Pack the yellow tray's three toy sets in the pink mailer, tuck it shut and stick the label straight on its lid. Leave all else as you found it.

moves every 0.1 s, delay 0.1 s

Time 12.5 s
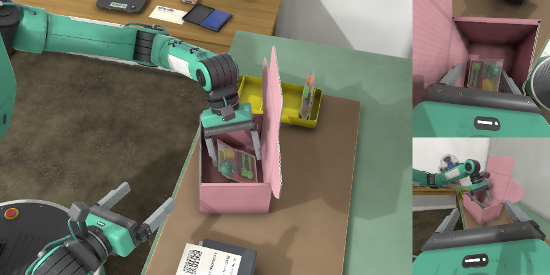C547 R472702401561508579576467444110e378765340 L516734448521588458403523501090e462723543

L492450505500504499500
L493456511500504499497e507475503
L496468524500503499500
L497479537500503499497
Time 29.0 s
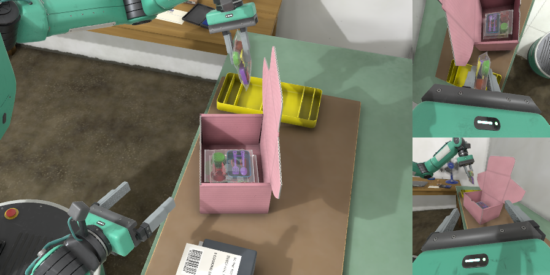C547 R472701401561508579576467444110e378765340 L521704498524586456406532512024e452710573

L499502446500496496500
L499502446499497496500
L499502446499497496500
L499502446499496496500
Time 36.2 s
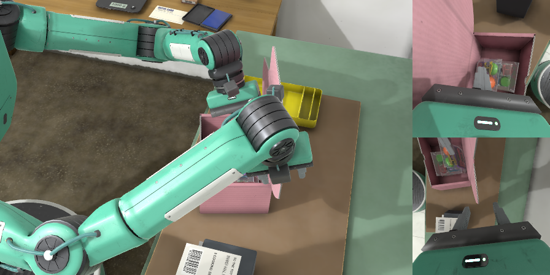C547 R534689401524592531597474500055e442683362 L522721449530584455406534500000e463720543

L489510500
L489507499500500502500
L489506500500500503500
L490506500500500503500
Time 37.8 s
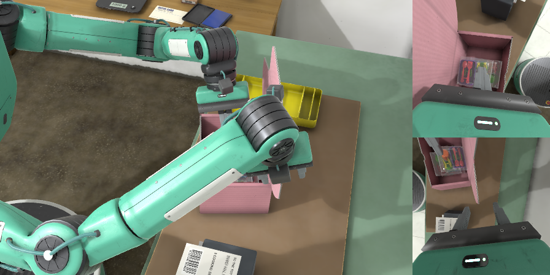C547 R534689401524592531597474500055e442683362 L512719448516588455402518501000e464718542

hold
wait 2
L498499500
L498499501
hold
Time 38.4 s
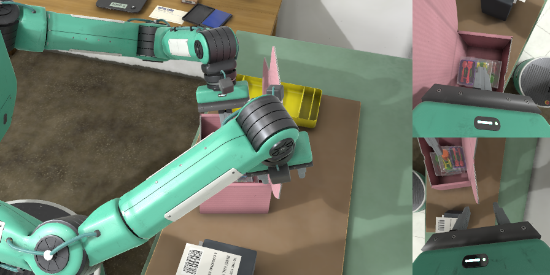C547 R534689401524592531597474500055e442683362 L512719448515588455402517500000e464718542

hold
L499499500
hold
L492500500500500502534
L479501499501500505500
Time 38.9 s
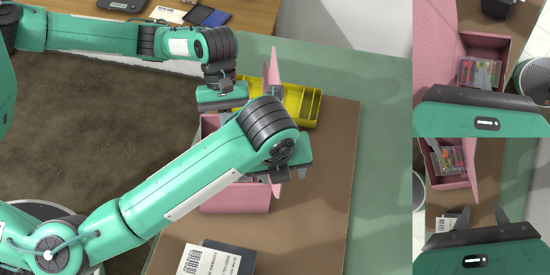C547 R534689401524592531597474500055e442683362 L512719449515588455402517500000e464718542

L470502499502500508500
L468502499502500509500
L472505500502500508500
L477510500501500506500
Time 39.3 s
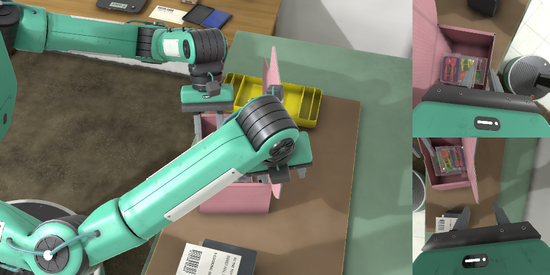C547 R534689401524592531597474500055e442683362 L499720449505590457400505501034e463720543

L484518500501500504500
L492526499
L498529500500500501500
L500528500
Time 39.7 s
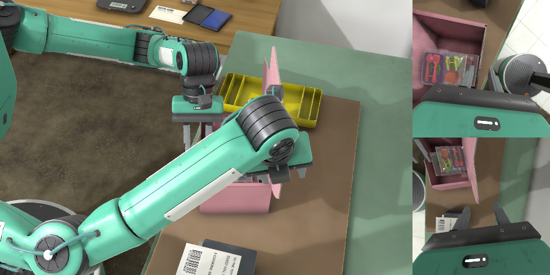C547 R534689401524592531597474500055e442683362 L494730449500591458400500501034e461725544

L500523500
L499516500
L500510500
L503504500
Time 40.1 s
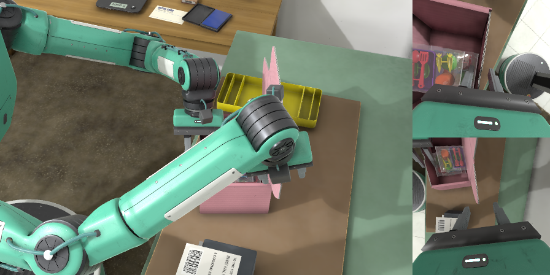C547 R534689401524592531597474500055e442683362 L494739449500591458400500501034e458730546

L504500500
L504498500
L504498500
L505498500
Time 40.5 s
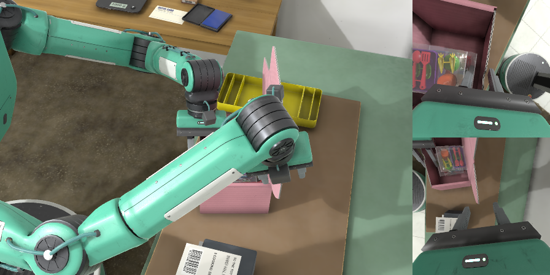C547 R534689401524592531597474500055e442683362 L496739449500591458400500501033e458730546

L504496500
L501492500
L497487500
L494482500
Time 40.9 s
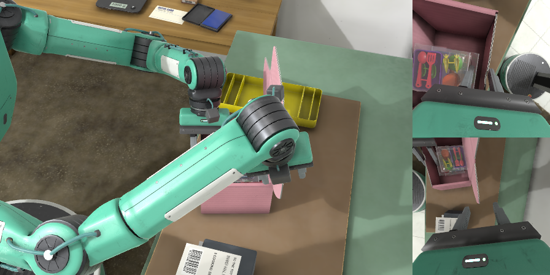C547 R535689401524592531597474500055e442683362 L498737449500591458400500501034e458729545

L493478500500500499500
L495475499500500497500
L497472500500500496500
L498470500500500496500
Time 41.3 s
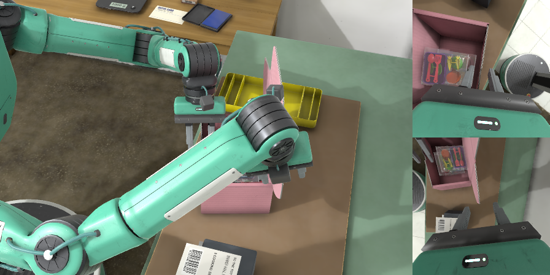C547 R534689401524592531597474500055e442683362 L496727449502591458400503500034e460725544

L499476500500500496500
L499489499
hold
hold
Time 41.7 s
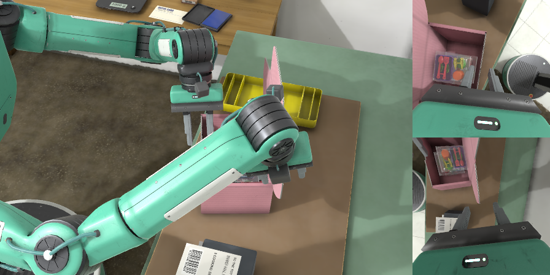C547 R534689401524592531597474500055e442683362 L495720449506590458400507500034e463721543

hold
L503484515499500499500
L509470530498501497504e498477530
L512469539497501496500e495474536
L514475541497500496505e492485531
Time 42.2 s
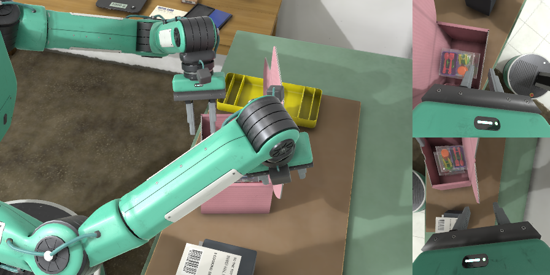C547 R535689401524592531597474500055e442683362 L498713455508590456400509501038e462716549

L516479541497500496500
L518480541497501497505
L518480541497501497500
L517481541497500496505
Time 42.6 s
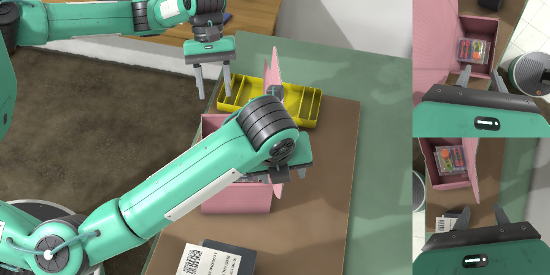C547 R534689401524592531597474500055e442683362 L506704473512587452401515501048e458711562

L517481541497500496500
L519482539497501496500
L526485532498501496500
L533490525498500497500
